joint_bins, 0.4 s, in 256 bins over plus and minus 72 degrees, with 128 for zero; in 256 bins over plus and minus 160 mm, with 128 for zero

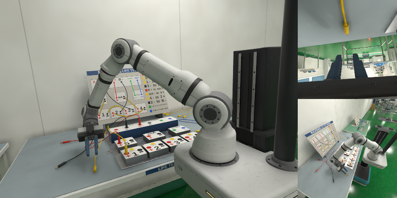R joints 52 51 92 36 83 26, 447 -284 81, 11 81 -58, -99 13 0, 23. Torso joints 512. Base. Camera 478 441 421, -38 -91 -19, -91 40 -7

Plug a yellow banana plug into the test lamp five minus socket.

128 130 128 128 127 127 52 128 128 128 128
